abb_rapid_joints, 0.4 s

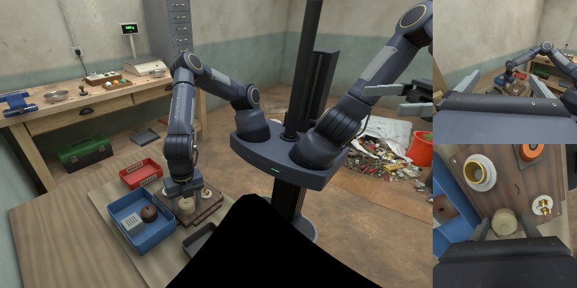R joints -6 59 23 75 136 -64 154, 549 -37 52, -1 0 -100, -95 33 1, 70. L joints 4 -21 -42 109 56 91 69, 304 327 433, 63 -77 -7, -77 -63 -7, 110. Torso joints 508. Base. Camera 816 380 591, -59 -60 -54, -71 71 -2
T_ROB_R: MoveAbsJ [-5.6,59.1,23.0,74.8,136.4,-64.3,153.5], vmax, fine, tool0;
T_ROB_R: g_MoveTo 70.3;
T_ROB_L: MoveAbsJ [4.5,-21.4,-42.2,109.1,56.4,90.8,69.4], vmax, fine, tool0;
T_ROB_L: g_MoveTo 110.0;
Set_torso [508.3];
Set_base [0.0,0.0,0.0];

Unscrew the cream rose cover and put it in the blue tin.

T_ROB_R: MoveAbsJ [-5.7,59.0,22.8,75.2,136.0,-63.6,153.9], vmax, fine, tool0;
T_ROB_R: g_MoveTo 30.3;
